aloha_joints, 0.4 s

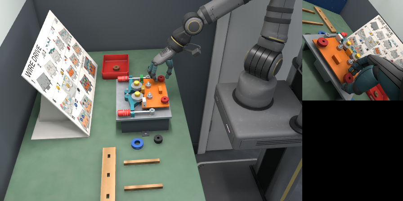R joints -44 -24 -55 138 -11 22 -18, 400 -43 930, 1 -1 -100, 98 20 1, 31, tips 13 17 105, 20 61 105, 5 61 106. Torso joints 484. Base. Camera 507 832 1583, -6 -75 -66, -100 8 0
[-0.761, -0.419, -0.957, 2.407, -0.191, 0.383, -0.307, 0.38, 0.013, 0.017, 0.105, 0.020, 0.061, 0.105, 0.005, 0.061, 0.106, 0.484, 0.000, 0.000, 0.000]

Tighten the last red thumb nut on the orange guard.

[-1.493, -0.908, -1.543, 1.997, -0.319, 1.038, -1.240, 0.39, 0.013, 0.018, 0.105, 0.020, 0.061, 0.105, 0.005, 0.061, 0.106, 0.484, 0.000, 0.000, 0.000]
